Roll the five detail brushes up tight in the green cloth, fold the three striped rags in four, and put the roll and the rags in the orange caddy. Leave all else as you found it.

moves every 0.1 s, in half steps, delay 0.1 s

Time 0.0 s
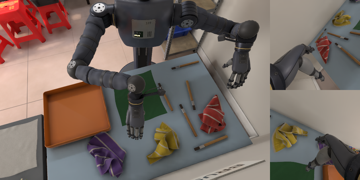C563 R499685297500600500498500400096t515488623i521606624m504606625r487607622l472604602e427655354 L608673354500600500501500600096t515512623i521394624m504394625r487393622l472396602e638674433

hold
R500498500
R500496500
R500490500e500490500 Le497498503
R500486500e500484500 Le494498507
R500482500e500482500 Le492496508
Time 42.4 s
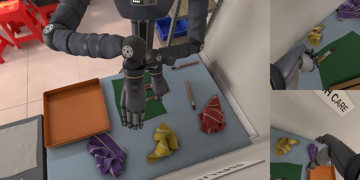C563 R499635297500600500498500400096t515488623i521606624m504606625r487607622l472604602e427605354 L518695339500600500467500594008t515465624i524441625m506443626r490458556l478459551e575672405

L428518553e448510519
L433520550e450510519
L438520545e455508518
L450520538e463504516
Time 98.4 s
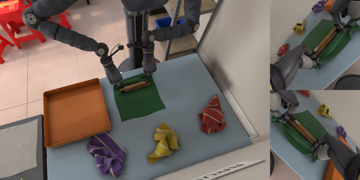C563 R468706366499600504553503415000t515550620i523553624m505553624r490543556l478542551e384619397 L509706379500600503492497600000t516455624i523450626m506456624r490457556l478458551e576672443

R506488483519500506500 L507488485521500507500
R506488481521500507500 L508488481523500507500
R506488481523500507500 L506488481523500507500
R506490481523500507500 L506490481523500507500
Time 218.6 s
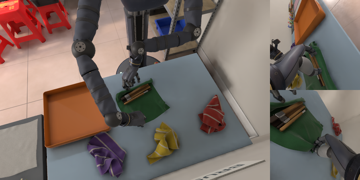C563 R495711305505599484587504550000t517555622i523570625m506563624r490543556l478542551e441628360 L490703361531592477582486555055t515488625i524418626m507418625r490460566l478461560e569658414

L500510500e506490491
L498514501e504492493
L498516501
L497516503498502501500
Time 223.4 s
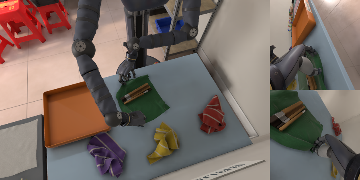C563 R495710305505599484587504550000t517555622i523570625m506563624r490543556l478542551e441628360 L483710373529592473583490555055t515488625i524419626m507418625r490460566l478461560e567661419

L506510499508500500500
L507508497511500505500i502496500
L507508497515502507500
L507506496520504513500
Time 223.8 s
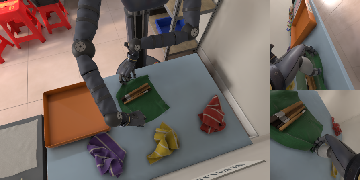C563 R495710305505599484587504550000t517555622i523570625m506563624r490543556l478542551e441628360 L483710373525594478584490554055t515488625i524418626m507418625r490460566l478461560e568661419

L507506496523502518500
L507506496522502519500i501498500
L505506495520502519500
L505506495516502518500i500500499
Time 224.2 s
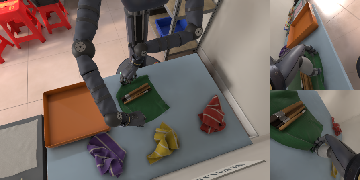C563 R495710305505599484587504550000t517555622i523570625m506563624r490543556l478542551e441628360 L484711372512599492586494551056t515488625i525415626m507418625r490460566l478461560e573660418

L505506495513500515500i499500500
L503506497508500510500i499501500
L502504499505500505500
Li499502500
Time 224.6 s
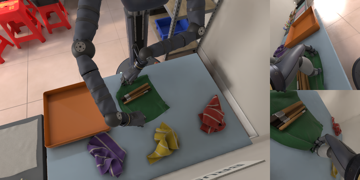C563 R495710305505599484587504550000t517555622i523570625m506563624r490543556l478542551e441628360 L484712372502600500587498550056t515488625i525416625m507419625r490460566l478461560e576660419

hold
Li499502500m499500500
hold
Li500502500m499499500
R500504500 L502504500
R500506498 L502508500
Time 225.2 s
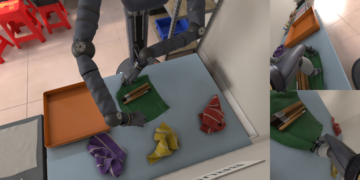C563 R495711305505599484587504550000t517555622i523570625m506563624r490543556l478542551e441628360 L484712372501600501587499550055t515488625i524418625m506418625r490460566l478461560e576660419

R500508498 L502510500
R502506499 L502510500
R500506498 Lm501499501
R499506498t499503499i500501500m500495499 L502510500
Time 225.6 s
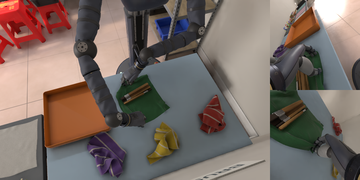C563 R495712305505599484587503550000t517555622i523569624m506563624r490543556l478542551e443629360 L484712372500600501587499550055t515488625i524418625m506419625r490460566l478461560e576660419

Rt499502499m500496499
Lt500496500i500505500m500503501
R497506497t498492502i500504501m500502500r500499502l500499501 Lm500504500
R495506497t498473504i501508501m500512500r500499503l501499503 Lt500495500i500505500m500505500
R493506496t498461503i501511501m500518501r500498508l501498507 Lt500496500i500505500m500505500
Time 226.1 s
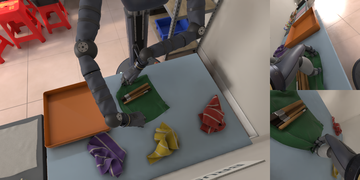C563 R495712305506599484587503550000t517553622i523570624m506563625r490542556l478542551e443629360 L484712372500600500587500550050t515486625i524421625m506421625r490460566l478461560e576660419

R493506496t499468501i501511501m500516501r500499505l501499505 Lt501495499i500505500m500504500
R495506497t499479499i501512501m500509500 Lm500504500
R495506497i501511501r500500502l500500502 Lt500495500i500505500m500504500
R497506497i501511501 Lm500504500
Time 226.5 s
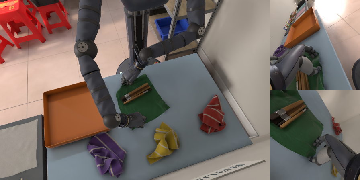C563 R494712304506599484587503550048t515516625i523577625m506581626r490541563l478540557e443629360 L484712372500600501587499550041t515482624i524424625m506426625r490460566l478461560e576660419

R497506497r500500502 Lt500497500i500504500m500504500
R497508497i501507500r500500502l501500501 Lt500496500i500504500m500504500
R495508497 Lt500496500i500504500m500504500
R495508497 L504512501t500496500i500504500m500504500
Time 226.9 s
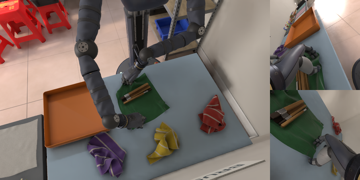C563 R493711303506599484587503550056t515512625i524584626m506582625r490541565l478540559e444629360 L484712372500600501587499550034t515478624i524428625m506431625r490460566l478461560e576660419

R494508499i500502500 Lt500496500i500504500m500504500
R494508499i500499500 L504510501t500496500i500504500m500504500
R493506496 Lt500496500i500504500m500504500
R493506496i501496500 Lt500495500i500504500m500504500
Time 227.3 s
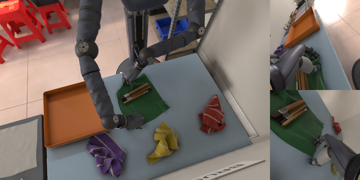C563 R492712303506599484587503550058t515512625i523588625m506582625r490541566l479540559e444630360 L484712372501600501587499550026t515475624i524432625m506436625r490460566l478461560e576660419

R493506494i501495500 Lt500495500i500504500m500504500
R493506494i501494500 Lt500495500m500504500
R493506494i500493501 Lt500495500i500503500m500504500
R491506494i500493501 L502508499t500495500i500504500m500504500
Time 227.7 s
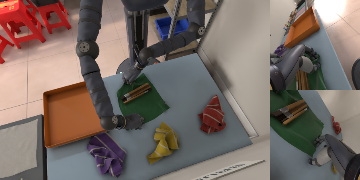C563 R491712302506599484587503550058t515511625i524587625m506582625r490541566l479540559e445630360 L484712372501600501587499550017t515470624i524437625m506440625r490460566l478461560e576660419

R491506496i500493501 Lt500495500m500504500
R493508496i500493500 Lt500495500i500504500m500505500
Ri499494500 Lt500494500i500504500m500505500
Ri499494499 L500510500t500494500i500504500m500505500
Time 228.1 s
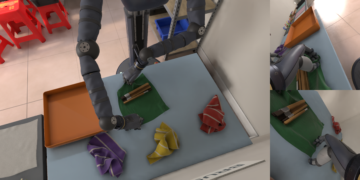C563 R490711302506599484587502550056t515511625i524583626m506582625r490541566l479540559e445630360 L484712372501600501587498550008t515466625i524441625m506445625r490460566l478461560e576660419

Lt501494499i500504500m500505500
Lt501493499i500504500m500505500
Ri500498500 Lt501495500i500504501m500505500
Ri500499500 L502508500t501497499i500505500m500500499
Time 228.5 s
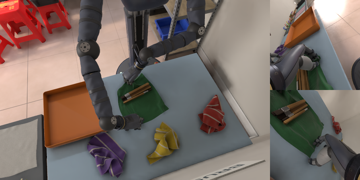C563 R490712302506599484587503550054t515511625i524579625m506582625r490541566l479540559e446630360 L484712372501600501587498550000t514463625i524445625m506450626r490460566l478461560e576660419

Li500506499m500500499
Ri500499500 Lt501492498i499503499m500503499
R497506497i500499501 Lt501487496i498504498m499507497r500500499l501500499
Ri500500501 Lt502482494i498505497m499509496r500500497l501500497
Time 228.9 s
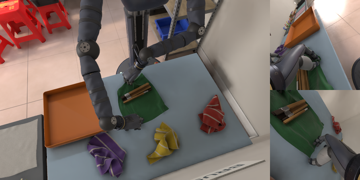C563 R490712302506599484587503550054t515512625i524580625m506582625r490541566l479540559e445630360 L484712372501600501587498550000t514463625i524450625m506449626r490460566l478461560e576660419

Lt502480493i498506497m499510495
Lr500500497
Ri500501500 Lr500500497l501500498
R496504499 Ll501500498
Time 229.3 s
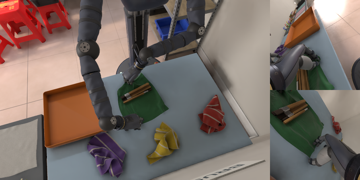C563 R490711302506599484587503550054t515512625i524580626m506582625r490541566l479540559e446630360 L484712372501600501587498550000t514462625i523450625m507450626r490460563l479461557e576660419

R496500499498502501500 L502504499r500500497l500500498
R496492501500504502500 L503500497r500500497l500500498
R495484503502506500500 L503496497l500500498
R497474505502508500500 L503490495r500499497l500499498
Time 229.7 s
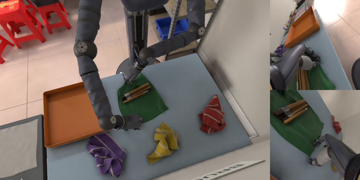C563 R489711302505599484587504549055t515512625i524581626m506582625r490541566l479540559e442629360 L484712371502600501587498550000t514462625i523450625m507450626r490460560l479461554e576660419

R496466509502510500500 L501486494500500502500l500499498
R491464510502512499500 L502484492
R488464509502516499500 L502484492r499499499l500499499
R486464509504520499500t500492500i500509500m500509500 L502484492
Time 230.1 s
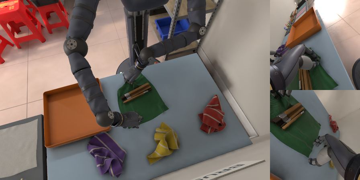C563 R488704303504599485591503542055t515512625i524581626m506582625r490541566l479540559e432626361 L485709370501600501587499550000t514462625i523450625m507450626r490459557l479460552e576659418

R479464510506524499500t500490500i500510500m500510500 L501486494500498502500r499498499l500499499
R473466508506528499500 L503490495
R470468507506532499500e445472516 L503492495
R465468508508536500500e445468518 L504492493
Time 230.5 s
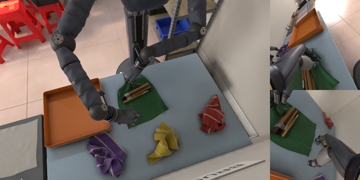C563 R483697305502599488597501525072t515503625i524590626m506591625r490541566l479540559e421621363 L485706369500600501586500551000t514462625i523450625m507450626r490458556l478458551e577658417

R463468508508536500500i500501500e448472519 L504492493
R461470507508536500500e449474523 L503494495
R461470507508538500500e451472526 L503494497
R463470510506538499500 L503492495
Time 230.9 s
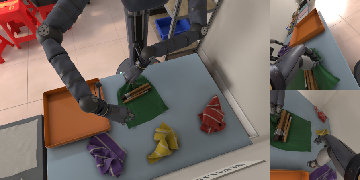C563 R475690307499600494600501499075t515501625i524592626m506591625r490541566l479540559e409615368 L486705367500600501586499551000t514462625i523450625m507450626r490457556l478458551e578657416

R464474512506538499500 L503492495
R464480514506538499500 L503494495
R463486518504538499500 L503494495
R463490520502538499500 L503496495
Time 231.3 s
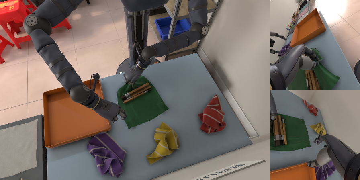C563 R467684310499600499595501470075t515501625i524592626m506591625r490541566l479540559e399609374 L487703366500600501586499551000t514462625i523450625m507450626r490457556l478458551e578656415

R464494524502538500500 L503496495
R465498527500538500500 L503496495
R465500527500540500500 L503494495
R465500527500538500500 L503496495
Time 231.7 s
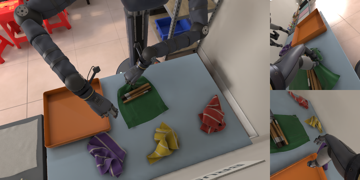C563 R459683315499600500583501444075t515501625i524592626m506591625r490541566l479540559e390605382 L487702365500600501586499551000t514462625i523450625m507450626r490457556l478458551e578656415

R467500525500536500500 L501496494
R472500522500532500500 L501496494
R478500515500524500500
R485500511502516500500 L502498499
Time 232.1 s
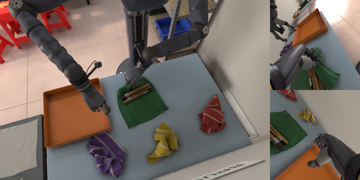C563 R452683320499600500565500424075t515501625i524592626m506591625r490541566l479540559e385602390 L488701363500600501586499551000t514462625i523450625m507450626r490457556l478458551e578655414

R492500508502510500500
R495500503500506500500
hold
hold
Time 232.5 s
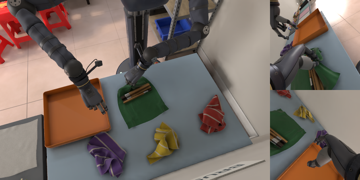C563 R450683322499600500558501419075t515501625i524592626m506591625r490541566l479540559e383602392 L488701363500600501586500551000t514462625i523450625m507450626r490457556l478458551e578655414

hold
hold
hold
hold
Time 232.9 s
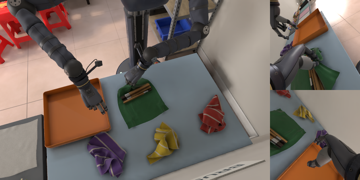C563 R450683322499600500558501419075t515501625i524592626m506591625r490541566l479540559e383602392 L488701363500600501586499551000t514462625i523450625m507450626r490457556l478458551e578655414

L500498498
L503498497
L505496495
L506494491498500500500
L509490488
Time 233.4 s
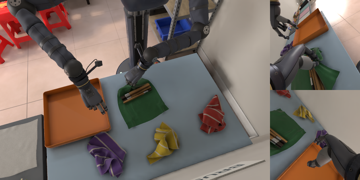C563 R450683322499600500558501419075t515501625i524592626m506591625r490541566l479540559e383602392 L488701363500600501586499551000t514462625i523450625m507450626r490457556l478458551e579655413

L511488486
L512490484
L512492482
L512492482
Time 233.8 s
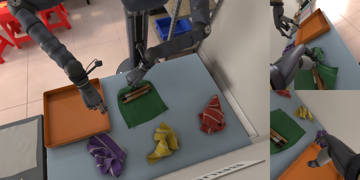C563 R450683322499600500558501419075t515501625i524592626m506591625r490541566l479540559e383602392 L490699360500600500586500551000t514462625i523450625m507450626r490457556l478458551e580653412

L514494483
L514496483
L512498482
L510498484
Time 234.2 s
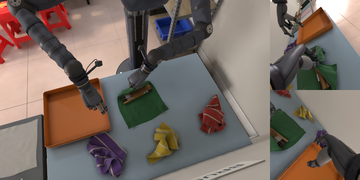C563 R450683322499600500558501419075t515501625i524592626m506591625r490541566l479540559e383602392 L493697356500600500586500551000t514462625i523450625m507450626r490457556l478458551e581652411

L509498488
L506500491
L505500495
hold
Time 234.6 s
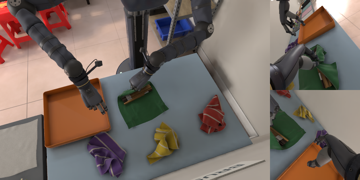C563 R450683322499600500558501419075t515501625i524592626m506591625r490541566l479540559e383602392 L495697353500600500586500551000t514462625i523450625m507450626r490457556l478458551e581651410

hold
hold
hold
L500500498
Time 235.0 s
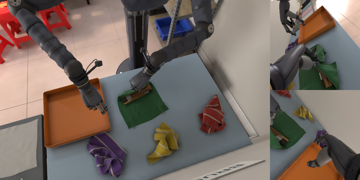C563 R450683322499600500558501419075t515501625i524592626m506591625r490541566l479540559e383602392 L496697353500600500586500551000t514462625i523450625m507450626r490457556l478458551e581651410

L501502496
L504504493
L506506491
L509508488
